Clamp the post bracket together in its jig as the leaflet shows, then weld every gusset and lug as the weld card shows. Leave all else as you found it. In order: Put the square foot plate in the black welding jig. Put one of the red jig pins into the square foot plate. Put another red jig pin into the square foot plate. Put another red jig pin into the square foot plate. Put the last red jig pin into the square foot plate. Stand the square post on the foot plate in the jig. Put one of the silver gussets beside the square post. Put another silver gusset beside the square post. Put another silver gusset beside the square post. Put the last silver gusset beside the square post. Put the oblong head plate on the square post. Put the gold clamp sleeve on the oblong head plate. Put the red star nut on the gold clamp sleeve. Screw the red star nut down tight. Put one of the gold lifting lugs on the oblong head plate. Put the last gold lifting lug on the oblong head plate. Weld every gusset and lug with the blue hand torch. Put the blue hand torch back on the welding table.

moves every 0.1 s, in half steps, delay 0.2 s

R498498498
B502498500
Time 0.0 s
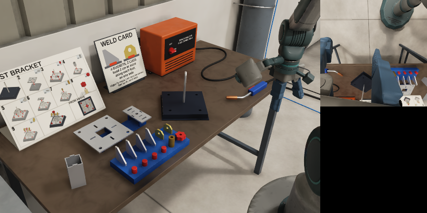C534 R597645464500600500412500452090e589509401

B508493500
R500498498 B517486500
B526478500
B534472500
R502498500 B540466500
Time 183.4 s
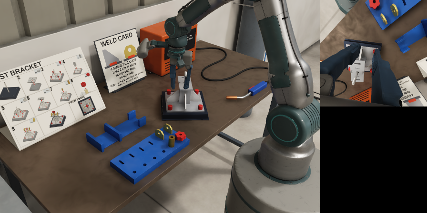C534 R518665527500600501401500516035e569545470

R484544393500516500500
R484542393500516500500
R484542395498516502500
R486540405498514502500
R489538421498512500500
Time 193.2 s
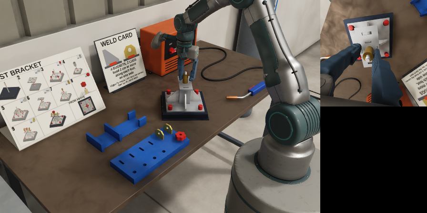C534 R529670562500600500408500539033e568556490

R502498498
hold
R502492498
R502482498
R500464498
R500446498
R500436492500496500500
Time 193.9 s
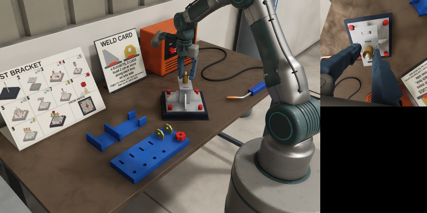C534 R528669562500600500408500539033e568556489

R501438482500488500500
R498458462500476500500
R496488438500460500500
R493518415500446500516
R492536401500436500500
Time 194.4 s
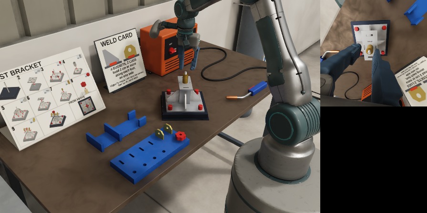C534 R528656558500600501405500531033e571550483

R492544395498432500500
R492544395498432500500
R492544395498432500500
R494546393498432500500
R494546395498434500500
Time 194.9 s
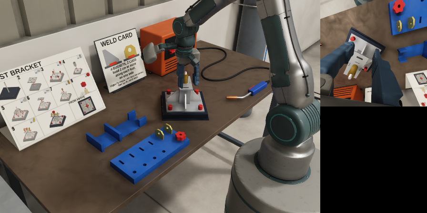C534 R526666531500600501405500469049e572544471

R492546395498434500500
R492544395498432500500
R492544395498432500500
R496546404498438500500
R495546416498446502500
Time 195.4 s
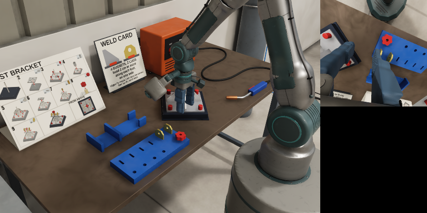C534 R523678504500600501441501419049e569542462

R498544438498460502500
R498540462498476500500
R501532482498488500500
R502522494
R502510498
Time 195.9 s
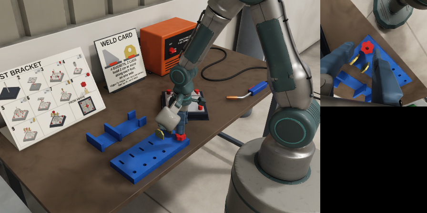C534 R522689488500600501474501403049e562543459

hold
hold
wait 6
R504498500
hold
hold
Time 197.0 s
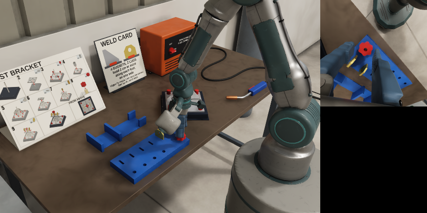C534 R522693487500600500476500403049e560545461

hold
R502508500
R502522500
R502534502
R502536504
R502526504
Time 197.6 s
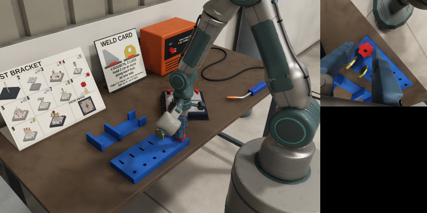C534 R522695487500600500476500403049e558546462

R504514504
hold
hold
hold
R502498500500500500460
